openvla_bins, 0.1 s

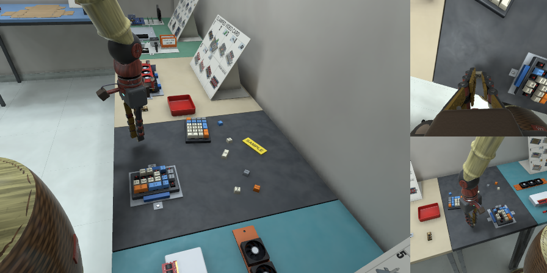R -216 -11 787, -5 78 63, 59 53 -61, 14. Camera 552, 5 -78 -62

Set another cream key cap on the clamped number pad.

134 139 111 131 99 105 18
